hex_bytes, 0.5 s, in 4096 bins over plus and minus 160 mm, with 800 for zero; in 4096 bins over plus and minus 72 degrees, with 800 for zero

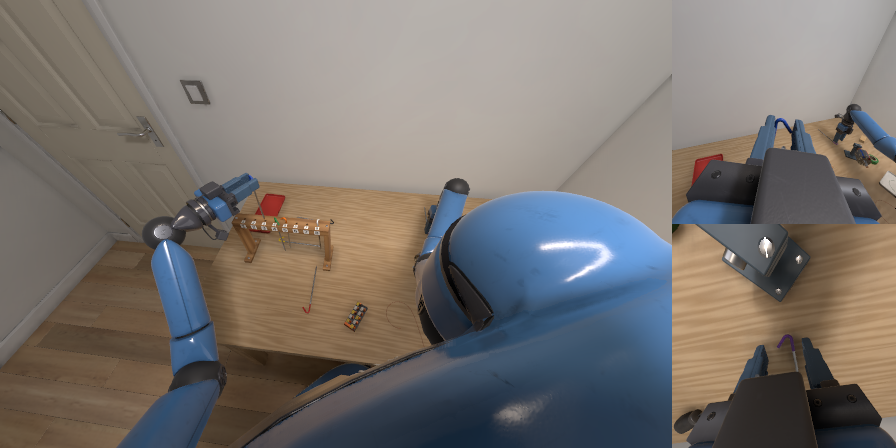R 404 723 572, 1 100 0, -99 1 15, 50. L -230 384 470, 62 0 78, 78 0 -62, 26. Base. Head -33 50. Camera 1538, 0 77 64, 100 0 0

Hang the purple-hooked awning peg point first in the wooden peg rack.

8008049078018087FD77C77B8057FD800800800FED800800800800800
